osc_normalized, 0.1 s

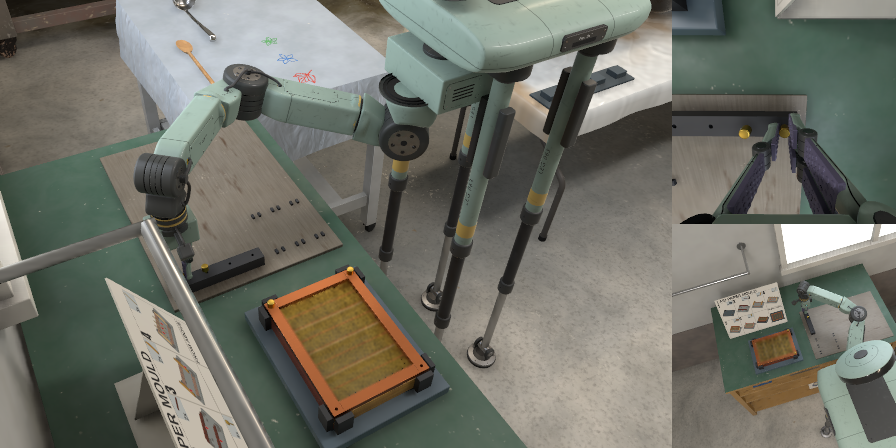R 788 76 61, 0 0 -100, 100 0 0, 11. Base. Camera 963 899 990, -38 -60 -70, -86 50 4

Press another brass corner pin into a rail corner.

[0.000, -0.001, 0.082, 0.000, 0.000, 0.000, 0.99, 0.000, 0.000, 0.000]
